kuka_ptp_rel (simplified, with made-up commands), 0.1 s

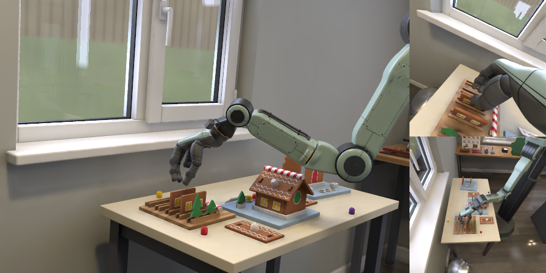R joints 2 15 100 -12 -75 40, 701 -42 119, 19 17 -97, 78 -62 5, 17, tips 20 38 149, 31 74 150, 8 74 150, -13 49 79. Torso joints 688. Base. Camera 524 1464 501, 8 -98 -17, -99 -9 8

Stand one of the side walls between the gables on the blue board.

PTP_REL {A1 -0.08, A2 0.05, A3 -0.42, A4 -0.08, A5 0.33, A6 0.15}
